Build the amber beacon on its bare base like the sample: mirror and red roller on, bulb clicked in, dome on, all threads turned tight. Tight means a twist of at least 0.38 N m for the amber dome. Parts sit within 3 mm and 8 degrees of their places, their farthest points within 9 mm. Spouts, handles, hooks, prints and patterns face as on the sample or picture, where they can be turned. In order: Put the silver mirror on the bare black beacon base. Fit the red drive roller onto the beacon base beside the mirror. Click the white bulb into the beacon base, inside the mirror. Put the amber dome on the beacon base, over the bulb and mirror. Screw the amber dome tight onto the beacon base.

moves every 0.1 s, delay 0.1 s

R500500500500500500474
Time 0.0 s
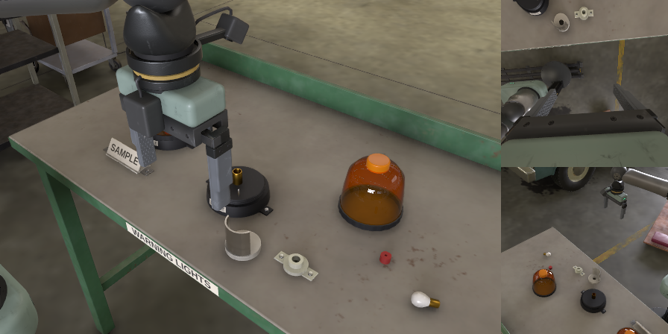C538 R480586352500600500576500435110e394548372

R501504503
R502510509500499500500
R504518517500494500500
R506525524500488500500
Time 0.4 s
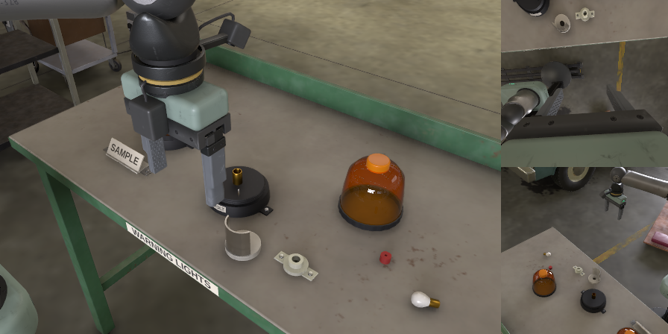C538 R481591356500600500579500438084e393547373

R509531529500480500500
R509535532500472500500
R509537534500468500500
R509537535500467500500
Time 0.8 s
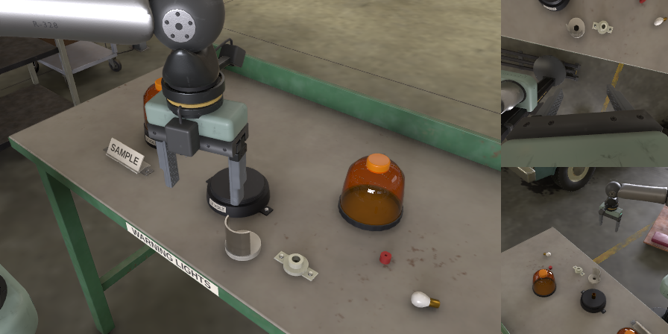C538 R485606370500600500596500473084e395548375

R509537535500466500500
R509537534500466500500
R509537533501467499500
R509536534501467499500
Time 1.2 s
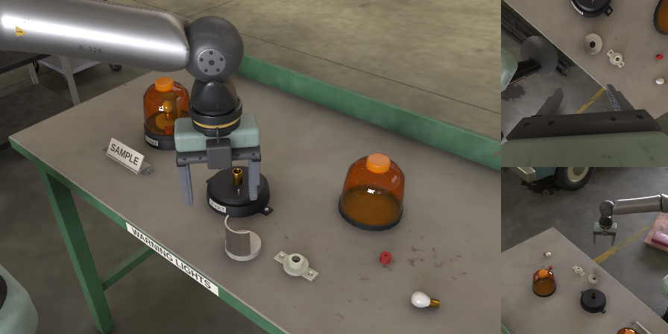C538 R489622385500600500597500524084e400549377

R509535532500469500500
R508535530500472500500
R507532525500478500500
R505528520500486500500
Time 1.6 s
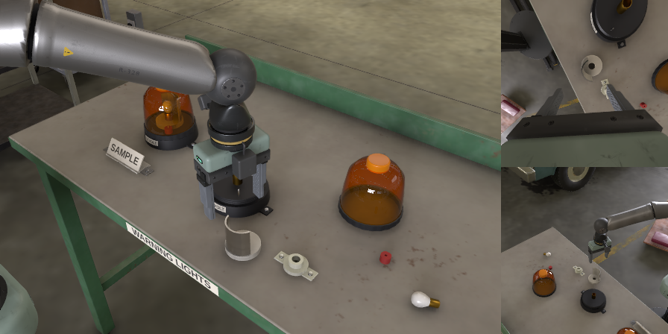C538 R492637398500600500579500562084e408553378

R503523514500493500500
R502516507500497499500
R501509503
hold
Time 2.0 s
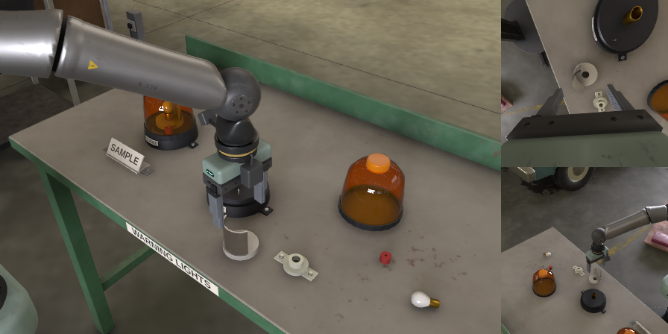C538 R494645402500600500574500567084e412555379

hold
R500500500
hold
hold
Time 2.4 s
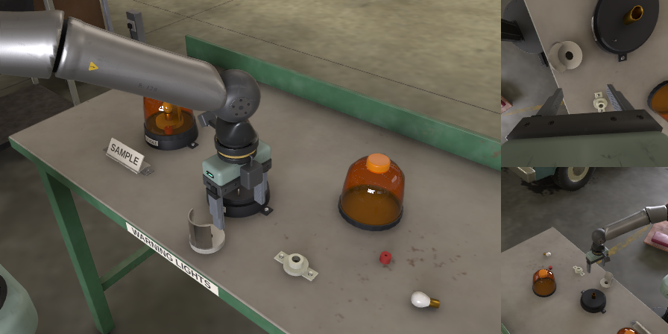C538 R493645402500600500574500567084e412555379

R497495501
R492491503
R481493506501501500500
R472499509501502501500
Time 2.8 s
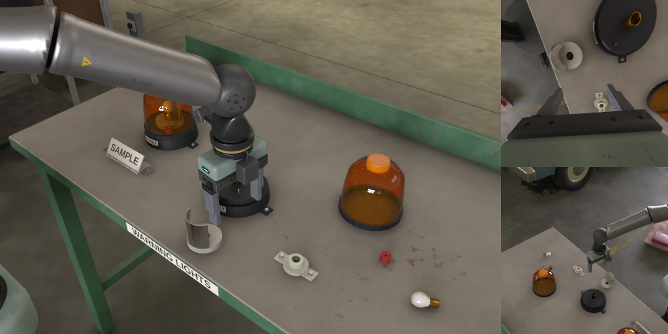C538 R489643404500600500575500566084e408553380

R469504510500503500500
R470508510
R477513507500502500500
R485518505
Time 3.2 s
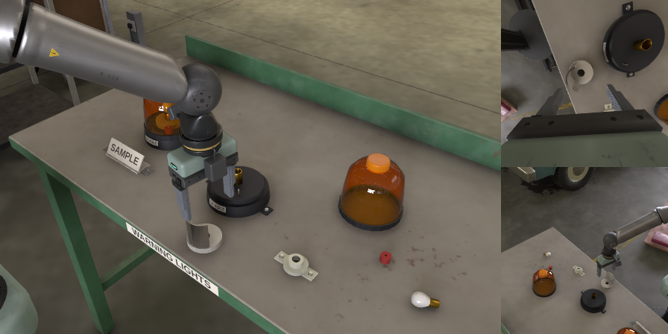C538 R477646408501600500577499564084e399549381

R493526503
R498530501
R500530500
R500528499
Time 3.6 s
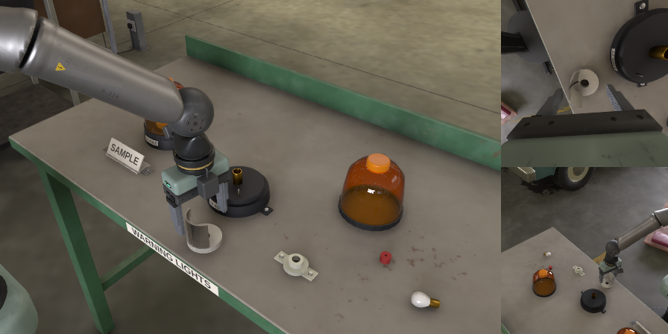C538 R475658408500600500577500563084e404551382

R500523499e514506496
R500518500e512506496
R500512500e507504499
R500508500e505503501
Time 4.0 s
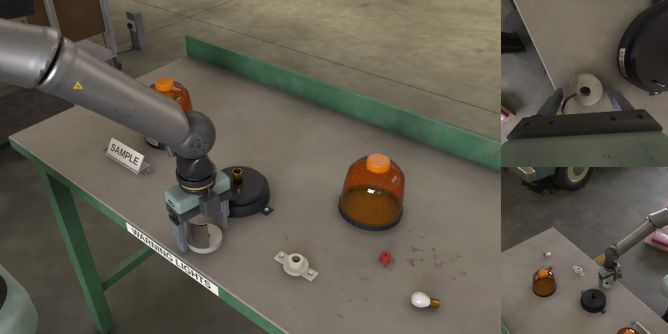C538 R475667408500600500577500563084e408553381

R500504500e503501501
hold
hold
R500500500500500500475
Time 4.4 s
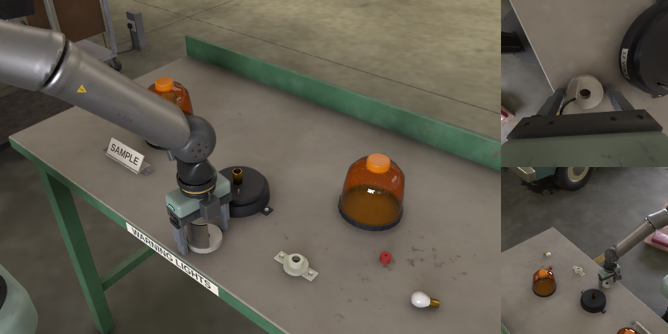C538 R475668408500600500577500563084e409553381

hold
hold
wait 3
R500492501500502500500
R501484501500506500500
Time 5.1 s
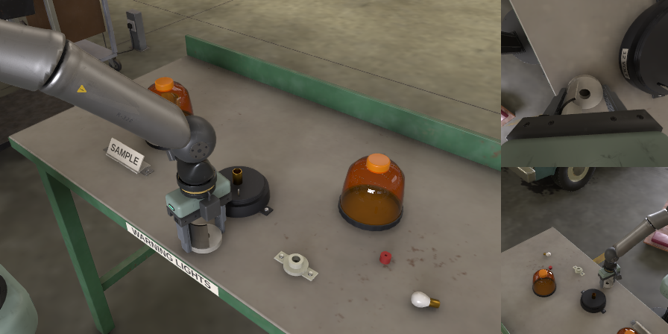C538 R475667408500600500578500563067e408553381

R502480504500515500500
R503480507500524500500
R504482508500530500500
R504485508500533500500
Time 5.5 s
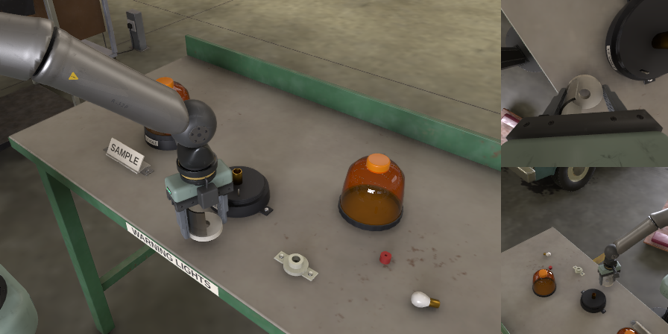C538 R476659410500600500592500540067e405551383

R504488509500533500500
R505489510500533500500
R505490510500534500500
R506491511500534500500
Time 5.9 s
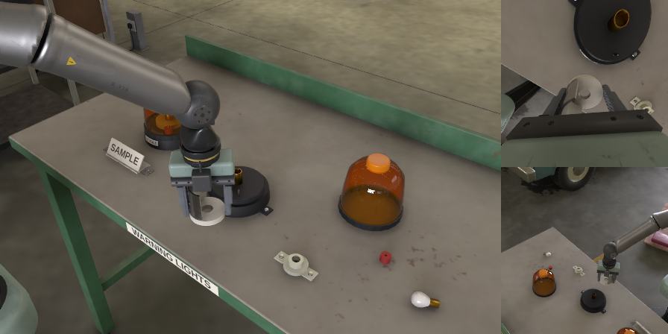C538 R478654414500600500599500490067e404551387

R505492512500533500500
R506492512500533500500
R506493512500533500500
R506493513501533500500
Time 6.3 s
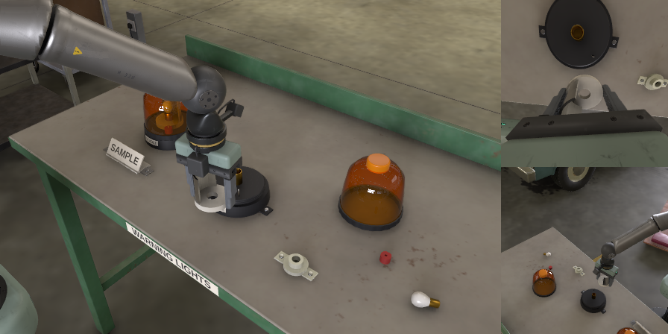C538 R481650420501600500582499442067e405552391

R506494513501533500500
R506494512500533500500
R506495513500534500500
R506495514500534500500
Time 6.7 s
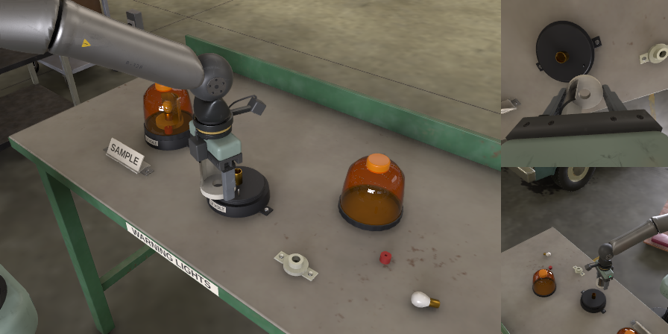C538 R483647425500600500544500410067e406553395

R506495513500533500500
R506495513500533500500
R506496514500533500500
R507497514500533500500
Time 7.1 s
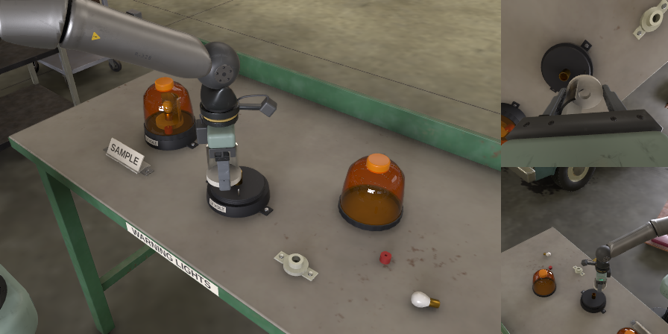C538 R486645431500600500494500400067e408555400

R507498515500533500500
R507500515500532500500
R507504515500526500500
R506508513500519500500
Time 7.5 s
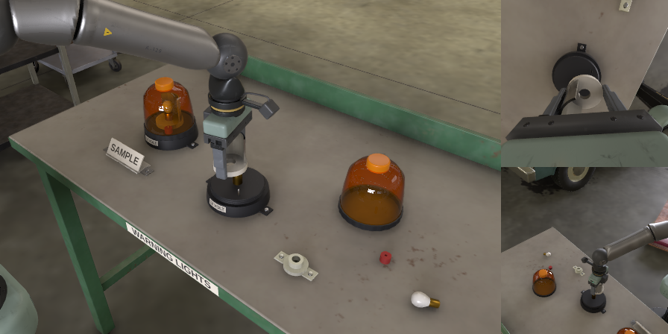C538 R489645438500600499448499414067e411558406

R504509509500512500500
R502509505500505500500
R501505501501502499500
hold
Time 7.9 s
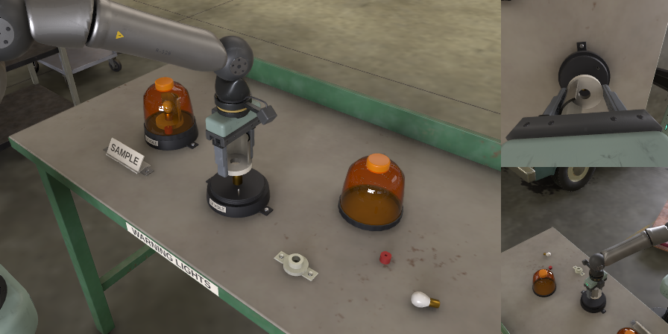C538 R491649441500600499436499423067e412560408

R500500499500500500500
R500500500
hold
hold
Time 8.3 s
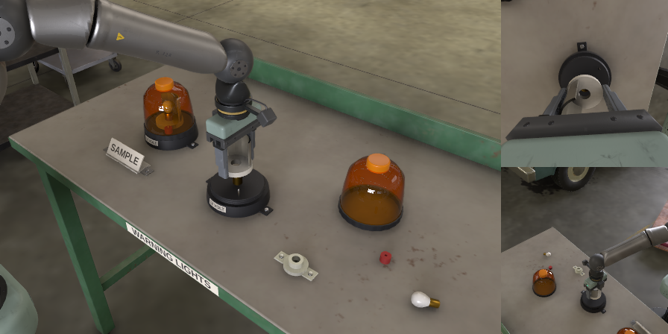C538 R491649441500600500435500424067e412560408

hold
R501501498
R502502497
R502504498
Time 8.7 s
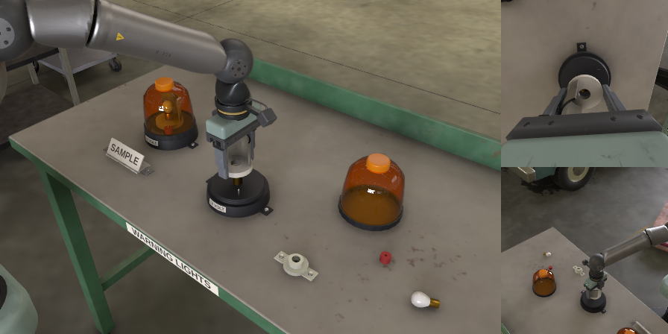C538 R491649440500600500436500424067e412560408

R500506500
R500509500
R500512500
R500514500
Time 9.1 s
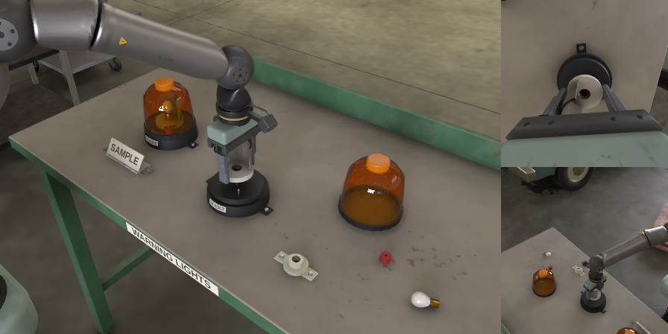C538 R491653440500600500436500424067e414561408

R500514500
R500512500
R500508500
hold
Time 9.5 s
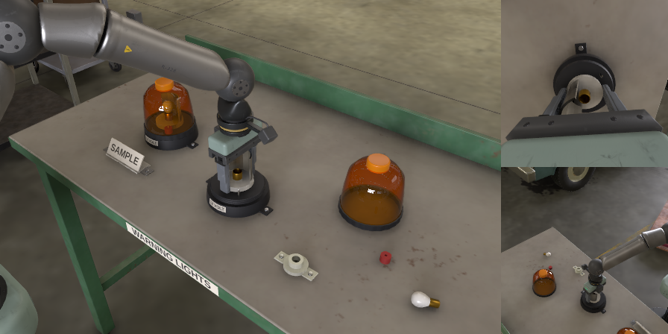C538 R491658440500600500436500424067e415562409

R500501500
hold
hold
R500501500500500500512
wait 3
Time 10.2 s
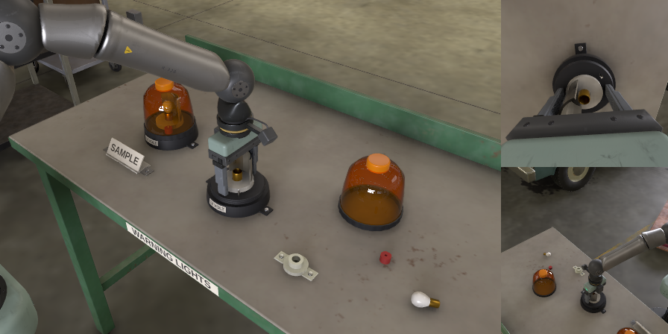C538 R491658440500600500436500424079e415562409

hold
hold
R500492501
R500483501
R500474500e495495493
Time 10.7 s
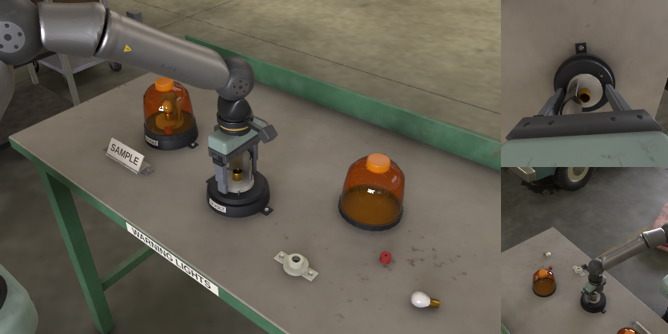C538 R491655440500600500436500424079e414561409

R502470498
R508473494499499500500
R515482489499497500500
R526492480499494498500
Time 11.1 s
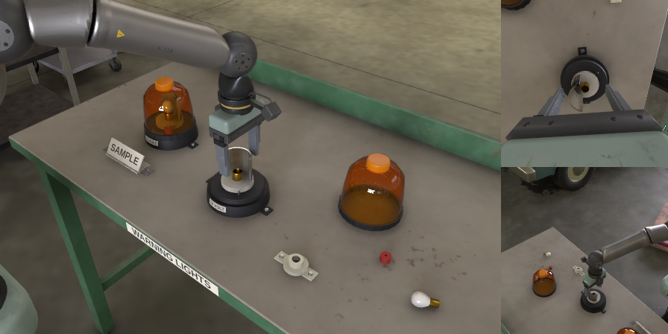C538 R495644438500600499437499422079e414560406

R536499473498490497500
R541505470497486495500
R542509469496484494460
R542509469497483494460
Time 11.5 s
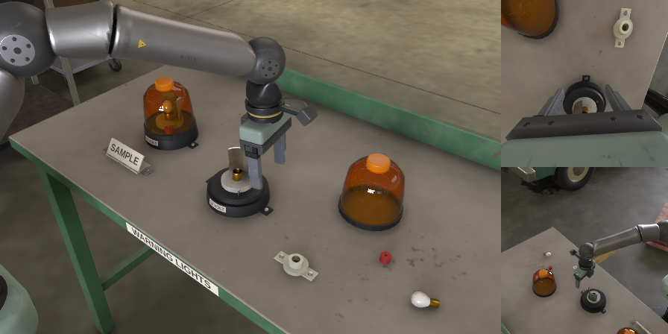C538 R511645425507600496453499412079e423566403

R543510470497483493460
R542510470498483493484
R541510471499483493500
R542511471499483493500
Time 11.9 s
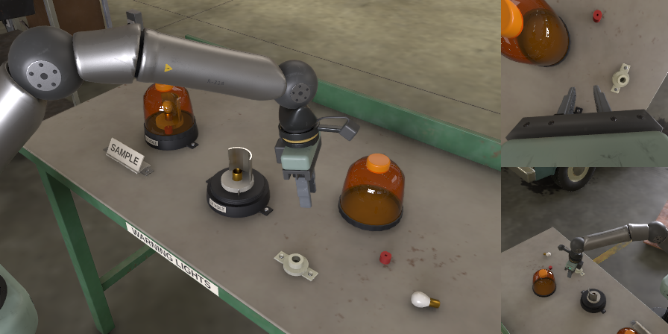C538 R530650412518598496478500402034e432573398

R542511471499483492500
R541511472499484493500
R539512473500486494500
R534513478500489495500
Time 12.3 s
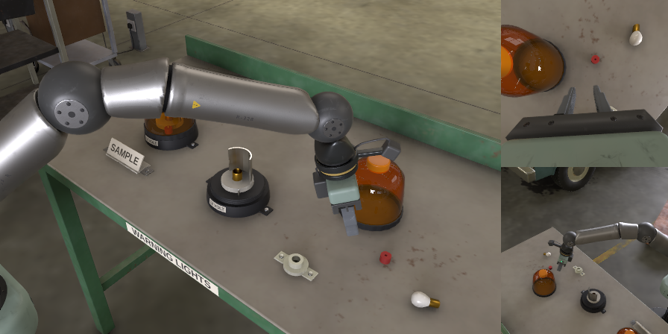C538 R548655399528596500502500400034e443583389

R528513482500494497500
R519512490501497498500
R510511495
R504505499
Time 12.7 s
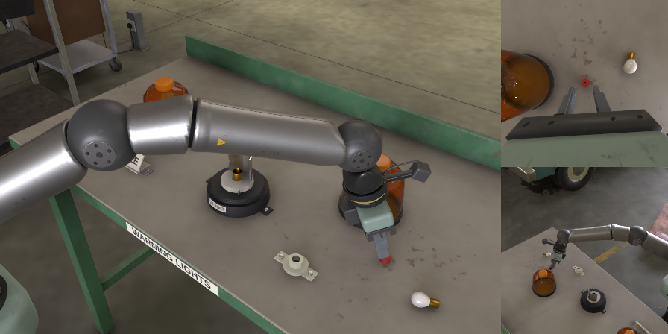C538 R557660394531595503508500400034e449593386

hold
hold
hold
R502505500499500500500
R503510499
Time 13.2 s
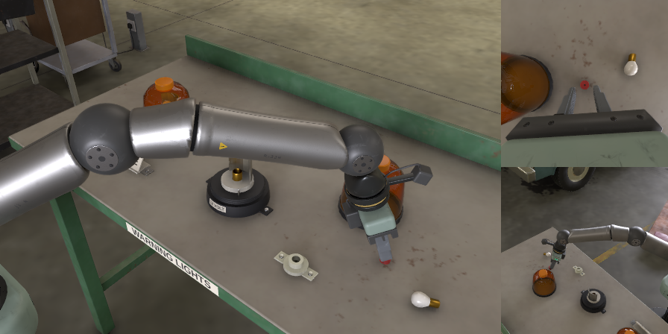C538 R557660394531595503508500400034e450594386

R504513500
R504512500
R503509500
R502506500
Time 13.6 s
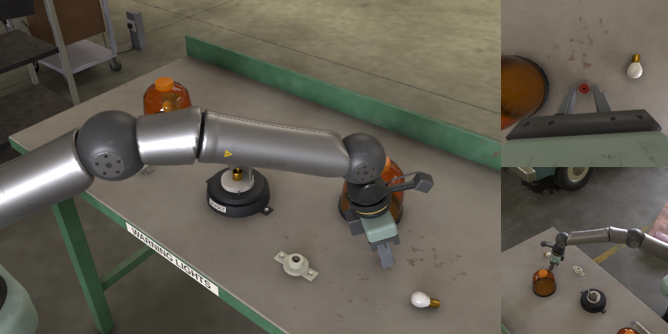C538 R559666394531595502508500400034e451598386

hold
hold
R500500500500500500476
hold
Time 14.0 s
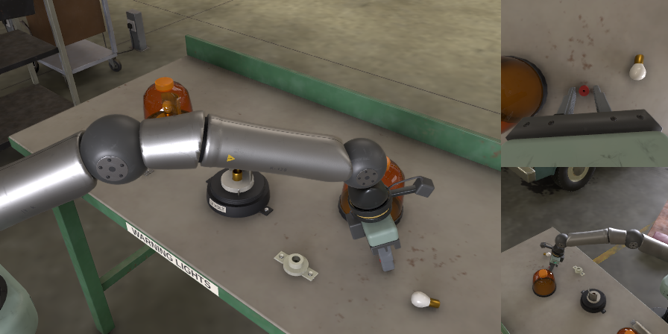C538 R559667394531595502508500400034e451598386

hold
hold
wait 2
R496493501
R491486503500498500500
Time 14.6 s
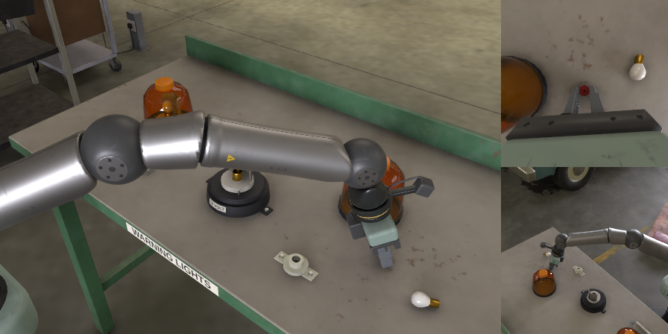C538 R559667394531595502508500400018e451597386

R481482508500493500500
R471482513500487500500
R464483518500478500500
R461486520500471501500
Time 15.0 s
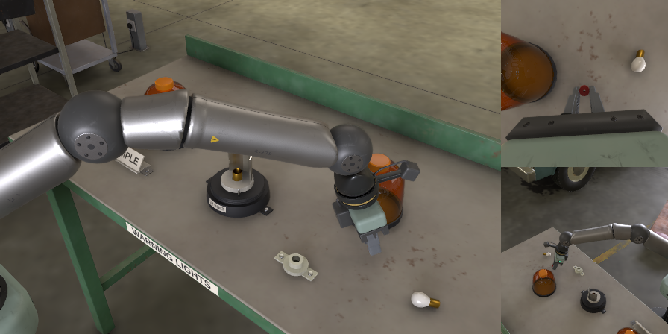C538 R549659398531595507523499403018e442581385

R461490522500468501500
R460491523500468501500e479476482
R460492522500468500500e481480483
R460492521500467500500
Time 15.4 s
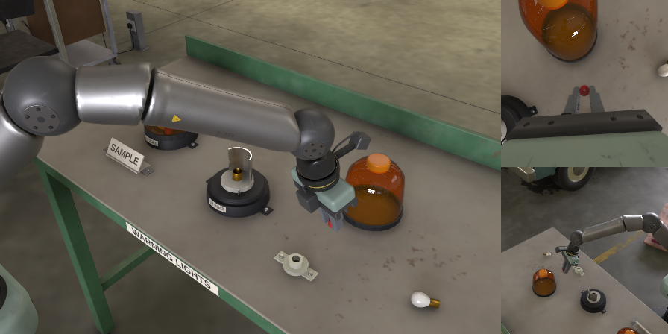C538 R532654408524595519565499424018e432570378

R459493522500467501500
R459493522500467501500
R459493521501468501500
R460493520501469501500
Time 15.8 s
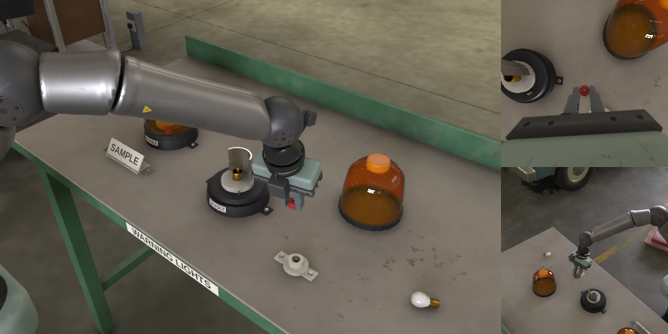C538 R514651418512595528594499465018e425564374

R463495519500473501500
R466497517500478500500
R471499515500485500500
R476502512500491500500
